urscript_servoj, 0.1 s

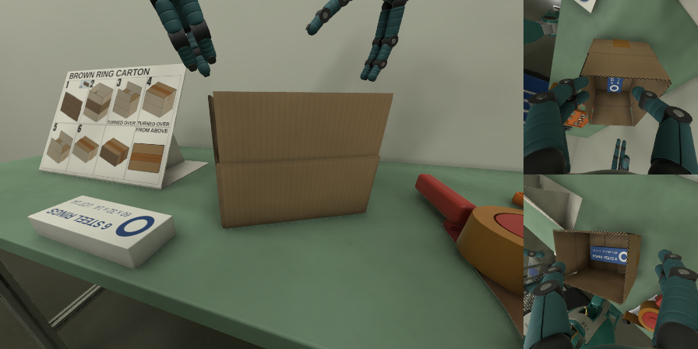R joints 132 79 -104 89 -47 67 -67, 549 -216 265, 18 44 -88, 15 -90 -42, 126, tips 0 -75 146, 12 74 147, -12 74 146. L joints 107 54 -60 98 -73 85 76, 477 30 231, 3 -34 -94, 100 9 0, 62, tips 0 40 145, 12 -39 147, -12 -39 147. Torso joints 448. Base. Head -8 22. Camera 197 -13 176, 92 -13 -37, -14 -99 0
servoj([2.2995, 1.3760, -1.8213, 1.5552, -0.8158, 1.1665, -1.1743]) # right
rq_move(0) # right
set_thumb([0.000, -0.075, 0.146]) # right
set_index([0.012, 0.074, 0.147]) # right
set_middle([-0.012, 0.074, 0.146]) # right
servoj([1.8679, 0.9380, -1.0526, 1.7093, -1.2751, 1.4807, 1.3207]) # left
rq_move(130) # left
set_thumb([0.000, 0.040, 0.145]) # left
set_index([0.012, -0.039, 0.147]) # left
set_middle([-0.012, -0.039, 0.147]) # left
set_torso([0.448])
set_base([0.000, 0.000, 0.0000])
set_head([-0.1387, 0.3842])

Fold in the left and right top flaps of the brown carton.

servoj([2.2847, 1.3584, -1.8178, 1.5649, -0.8207, 1.1423, -1.1679]) # right
set_index([0.012, 0.074, 0.146]) # right
servoj([1.6682, 1.1199, -0.9515, 1.8510, -1.2235, 1.3130, 1.2172]) # left
rq_move(148) # left
set_thumb([0.000, 0.035, 0.145]) # left
set_index([0.012, -0.034, 0.147]) # left
set_middle([-0.012, -0.034, 0.147]) # left
